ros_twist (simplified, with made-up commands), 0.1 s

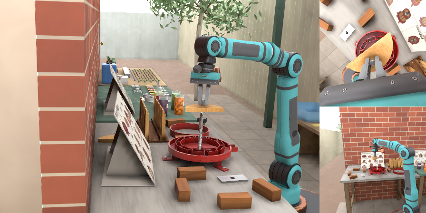R 651 280 261, 5 10 -99, 87 -50 -1, 13. Camera 1168 1720 594, -22 -95 -23, -98 22 4

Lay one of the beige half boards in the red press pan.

twist: {linear: {x: -0.027, y: -0.205, z: -0.056}, angular: {x: 0.00, y: 0.00, z: 0.00}}
gripper: {position: 0.000}
